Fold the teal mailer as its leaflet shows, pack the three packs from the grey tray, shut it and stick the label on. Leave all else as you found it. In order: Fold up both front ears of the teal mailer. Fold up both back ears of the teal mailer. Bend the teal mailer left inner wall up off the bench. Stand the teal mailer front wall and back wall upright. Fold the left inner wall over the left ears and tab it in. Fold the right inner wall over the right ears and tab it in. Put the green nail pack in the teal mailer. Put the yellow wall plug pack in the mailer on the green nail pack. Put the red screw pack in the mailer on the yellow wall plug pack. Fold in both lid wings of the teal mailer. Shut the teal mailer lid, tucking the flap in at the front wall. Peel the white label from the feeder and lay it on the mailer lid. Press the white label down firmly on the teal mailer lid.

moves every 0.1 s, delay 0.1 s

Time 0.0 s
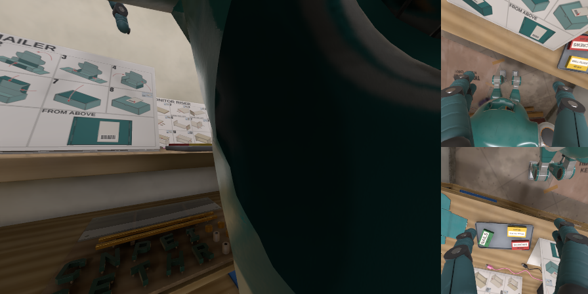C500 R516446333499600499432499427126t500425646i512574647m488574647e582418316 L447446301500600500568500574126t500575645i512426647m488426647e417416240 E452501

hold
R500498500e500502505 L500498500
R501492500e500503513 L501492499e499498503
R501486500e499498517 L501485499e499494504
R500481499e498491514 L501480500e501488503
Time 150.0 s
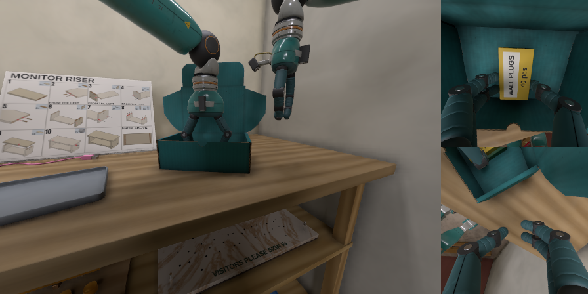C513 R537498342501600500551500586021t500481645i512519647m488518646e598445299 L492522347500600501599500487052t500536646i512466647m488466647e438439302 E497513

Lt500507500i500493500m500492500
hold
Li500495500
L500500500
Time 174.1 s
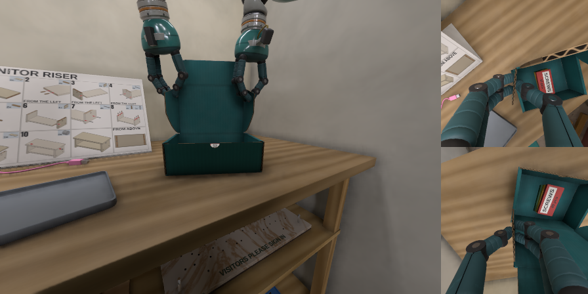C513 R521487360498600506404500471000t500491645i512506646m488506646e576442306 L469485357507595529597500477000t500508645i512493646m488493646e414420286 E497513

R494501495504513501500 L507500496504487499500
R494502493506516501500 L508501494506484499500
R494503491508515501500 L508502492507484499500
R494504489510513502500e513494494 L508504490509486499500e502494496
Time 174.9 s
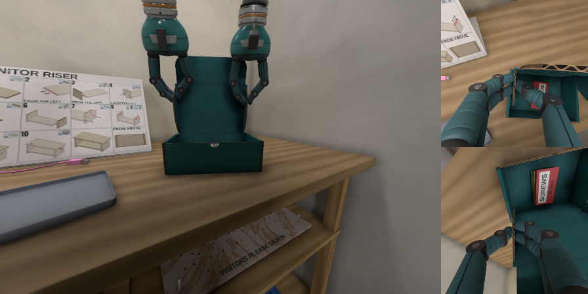C513 R518490352500593536400497508000t500491645i512506646m488506646e587439302 L473488349494583555599497516000t500507645i512493646m488493646e414417284 E497513

R499513485517500501500 L503514485518500501500
R499514486518498500500 L502516486517501501500
R499514487519497499500 L501516487517502502500
R499515488519497499500 L501518487518503503500
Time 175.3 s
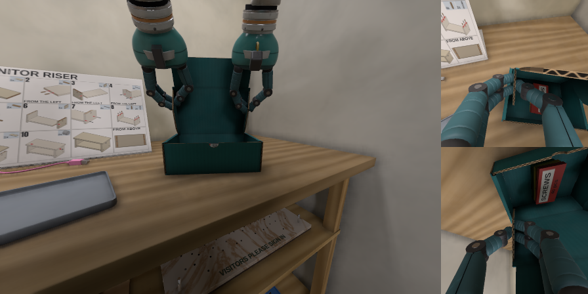C513 R519495347499582557400494507000t500491645i512506647m488505646e593440300 L473493344493568573599495515000t500507645i512493646m488493646e413419286 E497513

R500516489518497499500 L501519488518503503500
R500516490518497498500 L501519490518503503500e518518519
R500517491519497498500m500490495 L501520491518503503500e524521521
R499517492519497498500 L501521492518503503500e530525523
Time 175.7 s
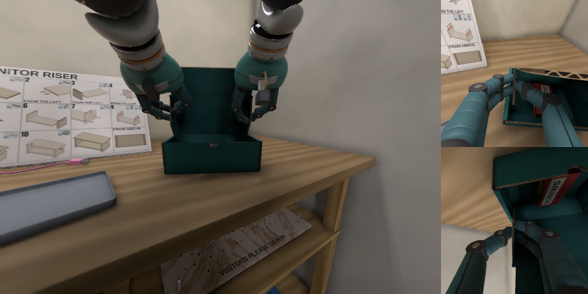C513 R519502343498564577400495502000t500491645i512506647m488505645e592446302 L473499339493545589599495510000t500507645i512493646m488493646e421426293 E497513

R499516493518498499500 L501521493517502503500e532528523
R498513495514498499500 L502518494514502502500e530527518
R499508497509498499500 L502513496510502502500e527516511
R499497500499499498500 L501501500501501502500e512494499
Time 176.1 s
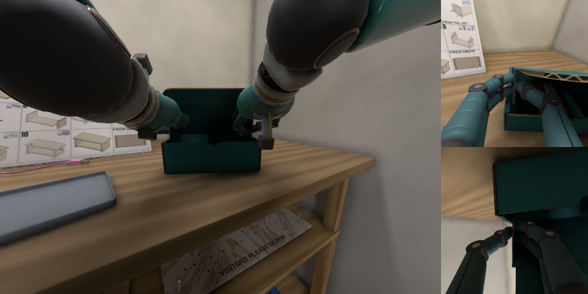C513 R520508340496544590400496498000t500491645i512506647m488505645e589454305 L472506336495521598600497506000t500507645i512493646m488493646e433436300 E497513

R499488504490499497500 L501491504492501502500
R499482506485498496500 L500486506485502502500
R499481508483498496500e510471488 L500483507482502502500e467468476
R499482509482497497500e508473489 L500482509481502502500e462477476
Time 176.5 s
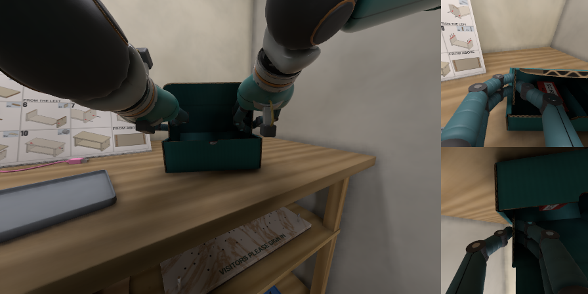C513 R520502342498561579400500497000t500491645i512506647m488505645e593445302 L472501338496538592600500505000t500507645i512493646m488493646e425424293 E497513

R499482510482497497500 L500483510481502501500e463486478
R499486508485498497500 L500486509484503501500e471494483
R499489506490498498500t500520489i500485493 L500489507488503501500e479498488
R499493503495498499500 L501493504e489501495
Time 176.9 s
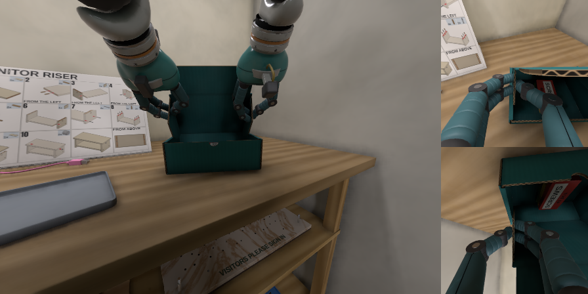C513 R520498345498576565400502494000t500491645i512506647m488505645e594439299 L472496341497557582600502502000t500507645i512493646m488493646e412420285 E497513

hold
L501500501500500500500
hold
Rt500515492i500489495m500493497 Lt500488494i500512495m500511495
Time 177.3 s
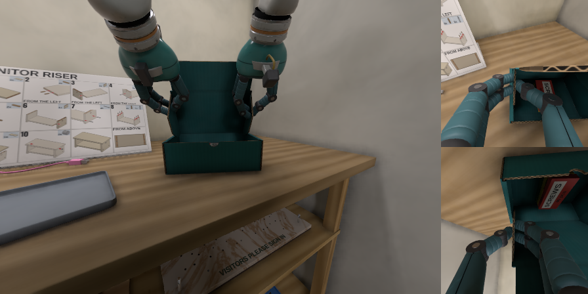C513 R520497345497578563400502493000t500490646i512507647m488506646e594438298 L472494341498560580600502501000t500508645i512492647m488492646e411421285 E497513

Rt500505498i500496499m500498499 Lt500496498i500504498m500504498
Rt500499500i500501500m500501500 Lt500501500i500499500m500499500
Rt500498500i500502500m500502500 Lt500502500i500498500m500498500
Rt500498500i500504500m500504500 L500501500t500503500i500497500m500497500
R499500501500500500500t500498499i500505500m500505500 Lt500504500i500496500m500496500
Rt500492499i500511500m500510501 Lt500509500i500490500m500490500
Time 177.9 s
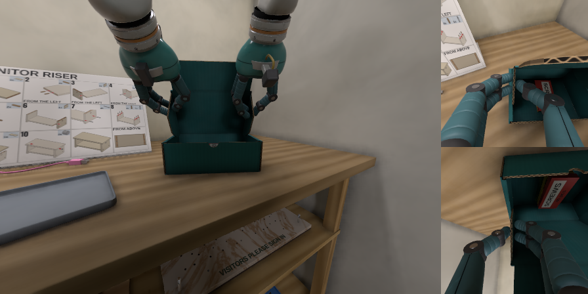C513 R519497345497578563400502493009t500485646i512511647m488510646e594438299 L472495341498560580600502501008t500512645i512487647m488488646e411421285 E497513

Rt500492499m500509501 Li500490500m500490500
Rm500507501 Lt500506501i500493500m500493500
Rt500499500 Li500498500m500498500
R501500500m500502500 Li500501500
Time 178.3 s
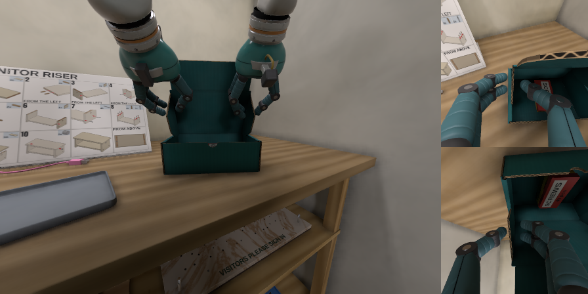C513 R519497345497578563400502493023t500478645i512519647m488518647e594438299 L472495341498560580600502501023t500519646i512480647m488480646e411421285 E497513

R501499499t500502500 L500499499t500501500m500501500
R500497497 L500497497
R500491492 L500493490
R500484487500499499500 L499489484499501500500
R498478482 L497487483497502500500e487495488
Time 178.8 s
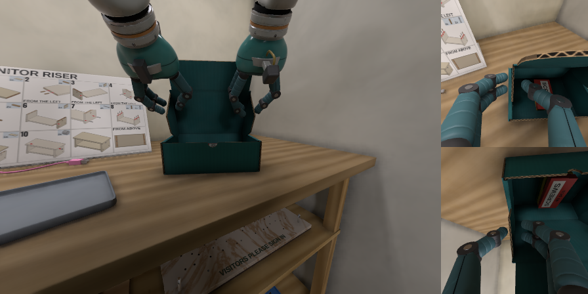C513 R520494343497578563400502493022t500480645i512519647m488519647e595436297 L472493338498560580600502501022t500520646i512481647m488481646e409419283 E497513

R493475480500501499500 L494487487495501499500e481501488
R486472479500502499500 L488490496491501498500e475504485
R480468478500503500500 L482492503487501497500e470507482
R479468478500504500500 L480493507485501495500e470511482
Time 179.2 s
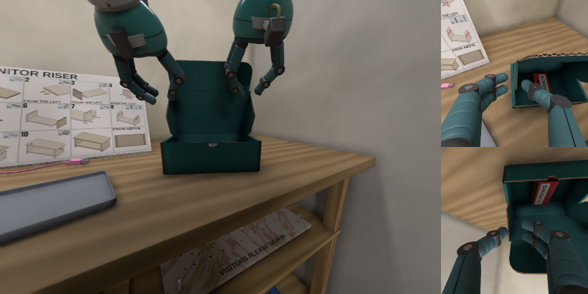C513 R515482334499578563400503494022t500480645i512519647m488519647e589428296 L468488334501568573600500499022t500520646i512481647m488481646e399420276 E497513

R480471480500504499500 L478494509483501495500e475510484
R487482488500503499500 L478493510483501495500
R495493496 L480494509484502495500
L483496508486502495500
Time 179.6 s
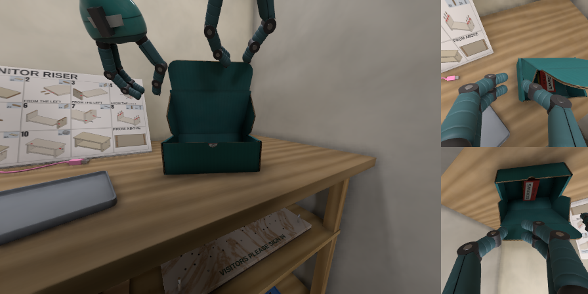C513 R508472327503577563400504499022t500480645i512519647m488519647e581422296 L459485338508584554600492498022t500520646i512481647m488481646e390424271 E497513

L487496506490501496500
L493498503495501499500
L498499501498500500500
L500500500
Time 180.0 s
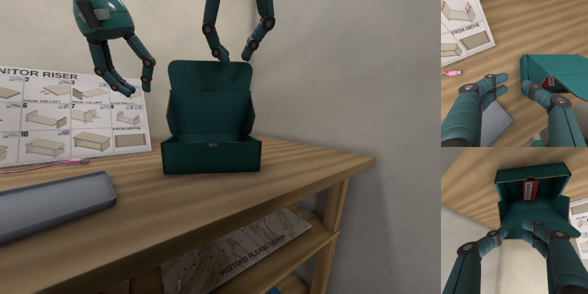C513 R508472327503577563400504499022t500480645i512519647m488519647e581422296 L455484339513590543599487498022t500520646i512481647m488481646e388425270 E497513

hold
hold
hold
R499499501 L499502506498502499500t500508500i500492500m500492500
R498498502 L498504513496503497500t500517500i500483500m500483500
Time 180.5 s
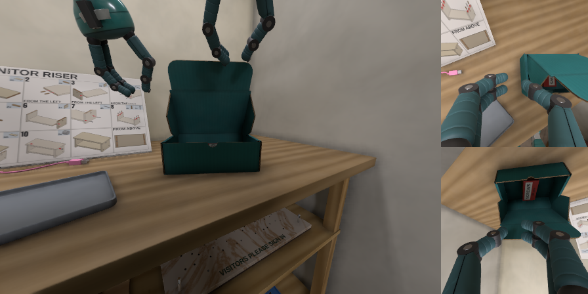C513 R508471327503577563400504499022t500480645i512519647m488519647e581422296 L454484340514590541599486497026t500522646i512479647m488479646e389426271 E497513

R497498503 L497507520494505496500t500523500i500476500m500476500
R496497503 L496508524493506495500t500522500i500477500m500477500
R496497503 L496508526492506494500m500485500
R496497503501500500500 L495508525492506494500e510510517
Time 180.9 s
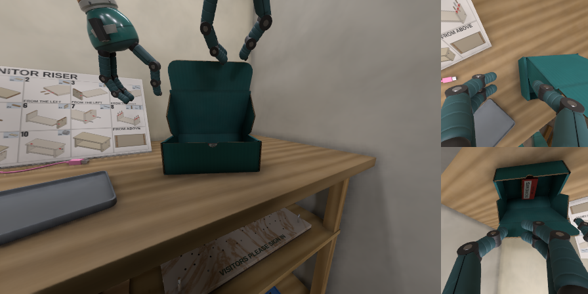C513 R507470328503577563400504499022t500480645i512519647m488519647e580422296 L453487349522592531598479492073t500545646i512456647m488456647e391430277 E497513

R496497503 L495509525493506494500e513510519
R497497503 L496509525493506494500
R497497504 L497509525493507494500
R496497504 L500508523494507494500
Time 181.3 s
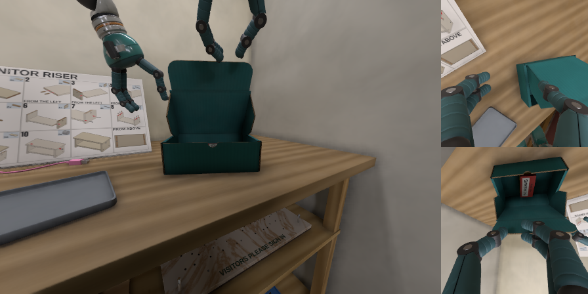C513 R505469330503577564400504499022t500480645i512519647m488519647e578421296 L451491361535592516593468485081t500550646i512451647m488451647e398436286 E497513

R496497503 L505508519495506493500
R496497503501500500500 L511507514497506492500
R496497503 L517507510499506492500
R496497503 L522507506500506491500
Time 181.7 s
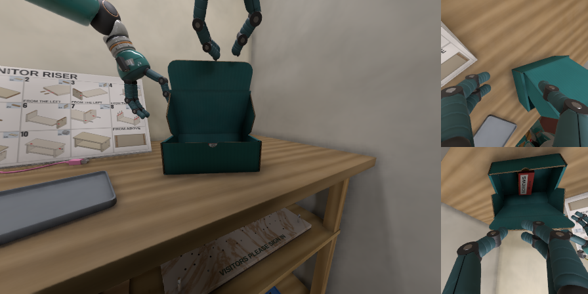C513 R503468332503576564400504499022t500480645i512519647m488519647e576421297 L456494367547588507587456478081t500550646i512451647m488451647e405444293 E497513

R497497503 L525507504501506490500
R496497503 L526507504502507490500
R496497503 L527507503502507490500
R496497503501500500500 L527507503501506490500
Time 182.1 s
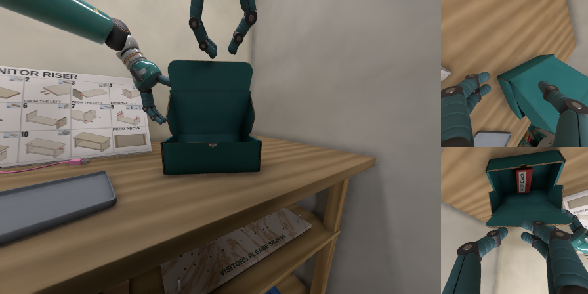C513 R502466333503576564400504499022t500480645i512519647m488519647e575421297 L468497369560580503576444468081t500550646i512451647m488451647e409450297 E497513

R496497504 L527507503501506490500
R497497504 L527507503502506490500
R497497503 L528507503502506491500
R496497503 L530508501501505492500e517512508
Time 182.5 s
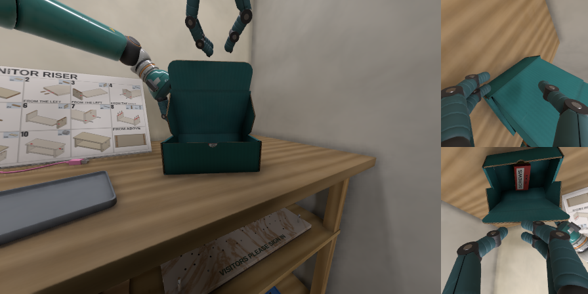C513 R500465334503576565400504500022t500480645i512519647m488519647e573420297 L479500370570571499566435462081t500550646i512451647m488451647e415458301 E497513

R496497503 L535509498501503494500e515507506
R496497503501500500500 L538510496501502496500
R497497503 L535509495
R498498502 L528508495
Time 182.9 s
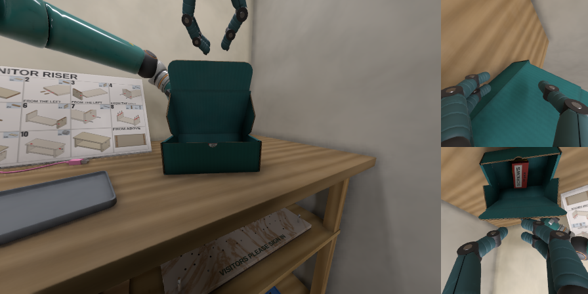C513 R499464336503575566400505500022t500480645i512519647m488519647e572420297 L495504369575566496558430457081t500550646i512451647m488451647e422461304 E497513

L516504497
hold
L500500500
hold
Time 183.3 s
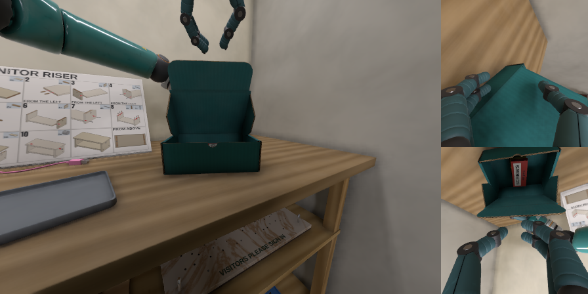C513 R498463336503575566400504500022t500480645i512519647m488519647e571420297 L501505368575566496558431458081t500550646i512451647m488451647e424461304 E497513

hold
hold
hold
R501500500
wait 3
R501504500501499500500 L499500498
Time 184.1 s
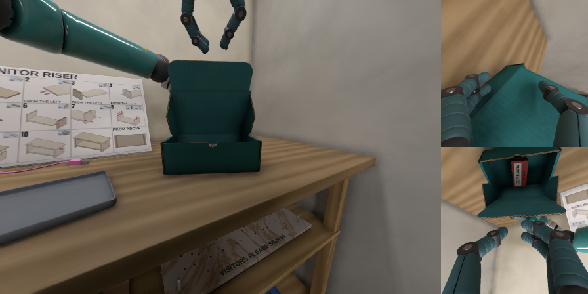C513 R499463336503575566400504500022t500480645i512519647m488519647e572420297 L501505368575566496558431458081t500550646i512451647m488451647e424462304 E497513

R502508499502498501500e506500499 L498500496501499500500
R504511498503497501500 L497501495502498500500
R504511497504497500500 L497501494502497500500
R503512499503498500500 L498501496
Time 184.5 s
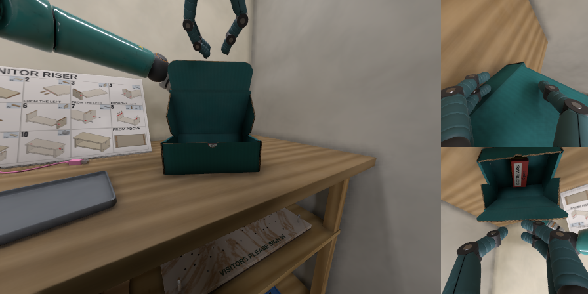C513 R500467335500573568400504496022t500480645i512519647m488519647e575421297 L500506366575566499559431457081t500550646i512451647m488451647e418460302 E497513

R501510502502499500500 L499501498
R500509501502500500500
R500511499 L500501499500500500500
R501513498502500500500 Lm500502500
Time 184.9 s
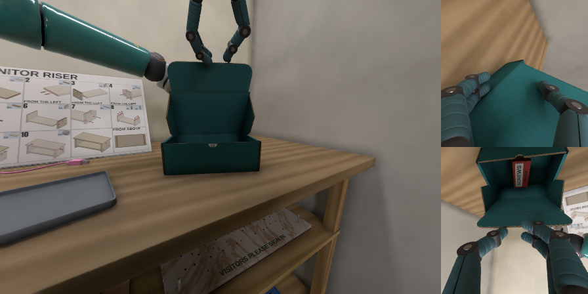C513 R500470335499570571400504495022t500480645i512519647m488519647e575422298 L499506366575566501560432457083t500550646i512451647m488449646e417460302 E497513

R501514496503500501500
R500514495502500501500 Lm500504501
R500515496502500501500t500499501 Lm500505501
R500515497503500501500i500501500 Lm500506501
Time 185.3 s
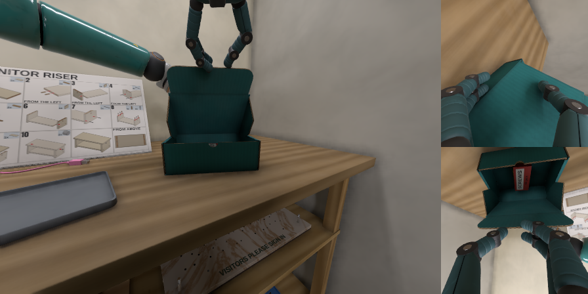C513 R501474332499567574400504496022t500480645i512518647m488519647e574423299 L499505366575566502560433457083t500550646i512451647m488447646e417460302 E497513

R500515496503499501500 Lm500508501
R500514496502499501500
R500515497502500501500t500500501 Lm500510501
R499515498503500501500
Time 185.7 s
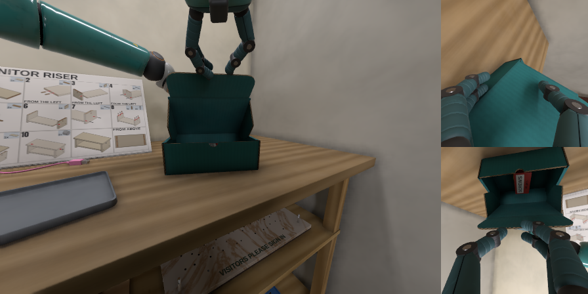C513 R501478328499563578400504496023t500479645i512519647m488519647e572425300 L499505366575566502560433456084t500550646i512451647m488447646e417460302 E497513

R499515499503499501500t500501501 Lm500511501
R499517501504499501500t500502501 Lm500512500
R499518504504499501500t500503501e494507504 Lm500513500
R498518506504499501500 Lm500515501
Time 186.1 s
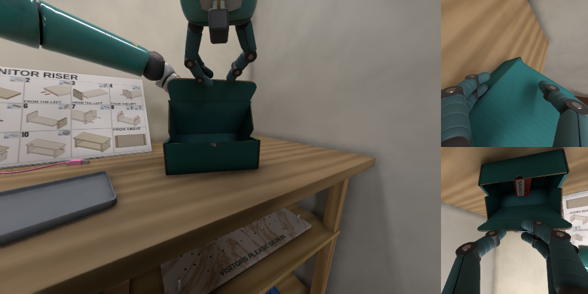C513 R501483326500558582400504497025t500477646i512519647m488519647e569426301 L498505367575566503560434456085t500550646i512451647m488445646e417460302 E497513

R498518506505499501500t500505500 Lm500518501
R498517507505499502500t500507499 Lm500520501
R498515506504498502500t500506499 Lm500518500
R499513507504498501500t500505499 Lt500495500i500504500m500507500
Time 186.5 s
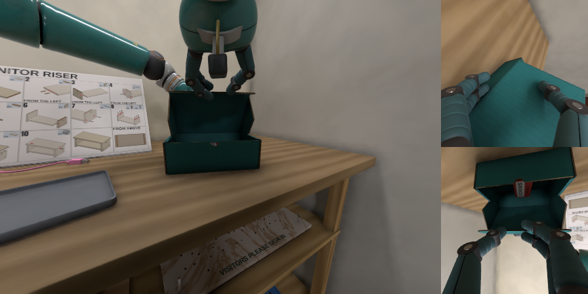C513 R501489327499551586400503497023t500479646i512519647m488519647e565430303 L499505366575566501560433457083t500551646i512451647m488451647e417460302 E497513

R499513509504499501500 Lt500488500i500509500m500507500
R499511509 Lt500485499i500510500m500509500
R499508507501500500500t500501499 Lt500492500i500504500m500507500
R500504505501500500500t500500499 Lt500499500i500499500m500505500
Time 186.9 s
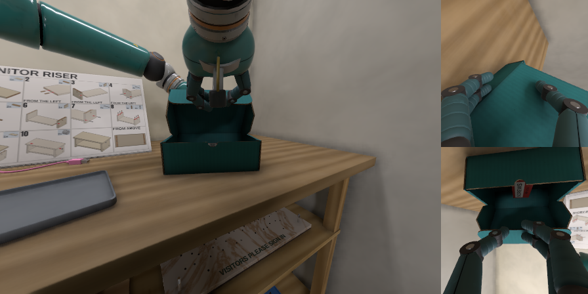C513 R501493330498548588400502496019t500483646i512519647m488519646e564434305 L499505366576565501560432457067t500540645i512459647m488453647e417460302 E497513

Lt500505500i500496500m500502500
Rt500499500m500501501 Lt500506500i500495500m500501500
R500501501t500498500 Lt500506500i500496500
R500502501 Lt500505500i500497500m500501500
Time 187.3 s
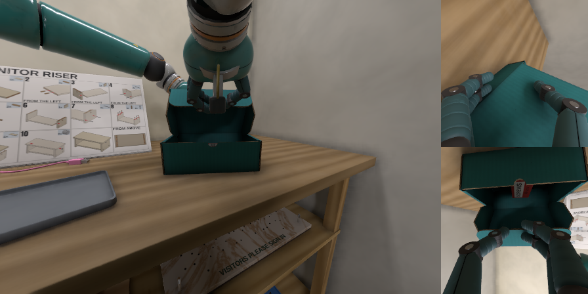C513 R501494331497547588400502496019t500483645i512519647m488518646e564434305 L499506366576566501560432458072t500544645i512456647m488453647e417460302 E497513

R500505502499500499500t500498501m500502501 L501500497502501501500i500497500m500500499
R501508504497500499500 L501500496504501502500t500503500
R500510505495499499500 L500501496506501502500
R500512505494499499500 L499502495508502502500
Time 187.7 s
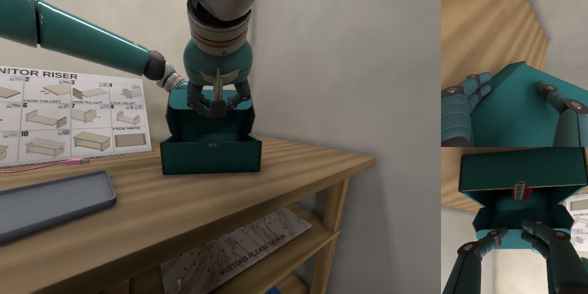C513 R501496331497549587400503495022t500480646i512519647m488519647e566435306 L499505365575567503560435454077t500547645i512453647m488452646e415459301 E497513

R501512503490500499500 L499503495509502503500t500494500i500508500m500506501
R501511501487500499500e510500499 L499503495509502503500t500494500
R501509500484500498500e510498498 L500504495509503503500
R501509499482500498500e510499498 L500504496509503504500m500504500
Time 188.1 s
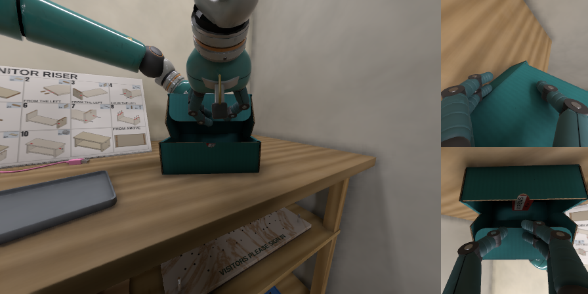C513 R501501331497563578400503493023t500480646i512519647m488520647e569436305 L499506363573568510561443445071t500545645i512459647m488454647e411457299 E497513

R501509499482501498500m500499500e509500499 L501505496508503504500
R501508500482501498500e507500499 L501504496508503504500
R501507500482500498500m500498500 L500504496508503504500
R501507501482500498500 L500505496508502504500
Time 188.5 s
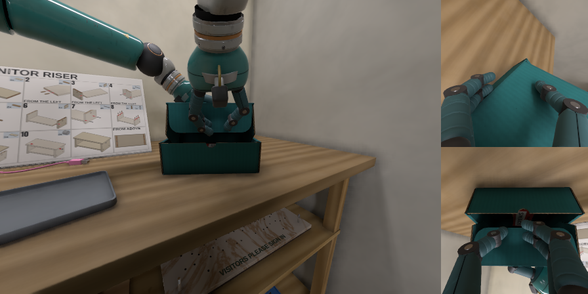C513 R501506330499583555400504492023t500480646i512519647m488521647e573436305 L499507362570570517561455435069t500544645i512460647m488455647e409455298 E497513

R501508501482501498500 L500505497507502504500
R500507501482501498500m500497499 L500505497507502504500
R500506500485500498500m500497499 L500505497506502504500
R500504500489500499500m500497499 L500505497505502503500
